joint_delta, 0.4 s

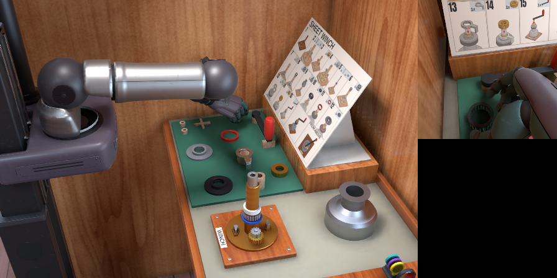R joints -1 97 61 92 28 -71 -19, 537 370 48, 29 50 -82, 87 -50 0, 35, tips 15 12 125, 15 81 125, 6 43 74, -10 40 66, -21 39 60. Torso joints 801. Base. Camera 206 -1041 954, 14 81 -57, 98 -19 -3

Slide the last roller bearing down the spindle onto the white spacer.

R487518488473487511509500t500500499i500500500m500500499r500500499l500500500 B500500500
